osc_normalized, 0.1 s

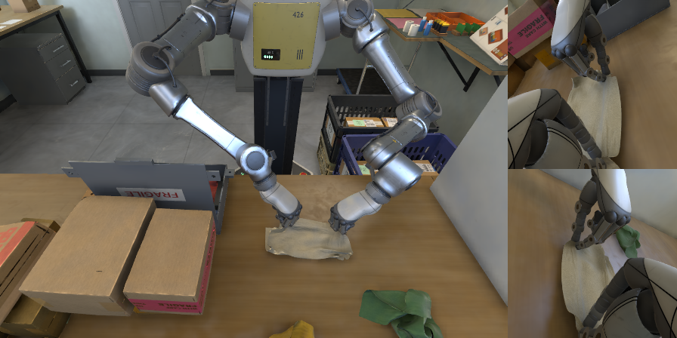R 642 2 30, 0 0 -100, 59 81 1, 0, tips 17 43 133, 18 58 134, 7 48 68, -11 47 60. L 659 159 30, 0 -1 -100, -36 93 -1, 0, tips 17 -43 133, 18 -59 134, 7 -48 68, -11 -47 60. Base. Camera 1099 -71 682, -72 -3 -69, -3 100 -1

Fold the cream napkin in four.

[0.010, -0.001, 0.010, 0.000, 0.000, 0.000, 1.00, 0.000, 0.000, 0.000, 0.000, 0.000, 0.000, 0.000, 0.000, 0.000, 0.000, 0.000, 0.000, 0.010, 0.001, 0.010, 0.000, 0.000, 0.000, 1.00, 0.000, 0.000, 0.000, 0.000, 0.000, 0.000, 0.000, 0.000, 0.000, 0.000, 0.000, 0.000, 0.000, 0.000, 0.000]
